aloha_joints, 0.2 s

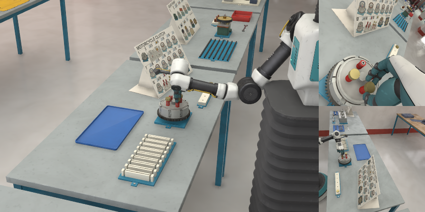R joints 30 -6 73 -43 -104 86, 502 -292 129, 0 0 -100, -7 -100 0, 22, tips 14 26 124, 24 63 126, 5 64 126, -10 42 56, -22 42 51. Torso joints 449. Base. Camera 482 1543 1054, 5 -88 -47, -100 -6 1
[0.515, -0.101, 1.281, -0.754, -1.808, 1.509, 0.23, 0.014, 0.026, 0.124, 0.024, 0.063, 0.126, 0.005, 0.064, 0.126, -0.010, 0.042, 0.056, -0.022, 0.042, 0.051, 0.449, 0.000, 0.000, 0.000]

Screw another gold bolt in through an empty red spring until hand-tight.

[0.366, -0.083, 1.536, -0.653, -1.582, 1.016, 0.27, 0.014, 0.025, 0.124, 0.024, 0.065, 0.125, 0.005, 0.065, 0.125, -0.010, 0.041, 0.056, -0.021, 0.041, 0.052, 0.449, 0.000, 0.000, 0.000]
